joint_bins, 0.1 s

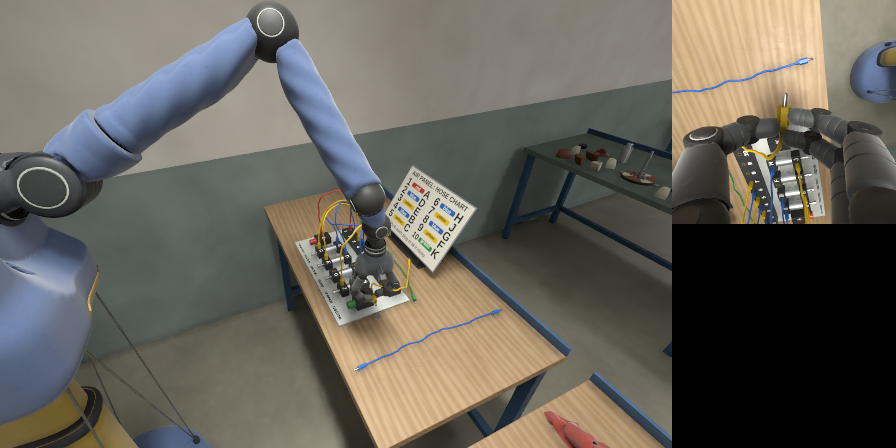R joints -14 121 -103 103 26 18 11, -66 -935 1076, -1 0 -100, 17 99 0, 4, tips 0 -16 159, 15 13 160, -15 9 161. Torso joints 923. Base. Camera -727 -629 1847, 79 -23 -57, -30 -95 -2

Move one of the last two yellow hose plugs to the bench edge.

128 128 128 128 128 128 128 0 128 128 128 128 128 128 128 128 128 128 129 126 128
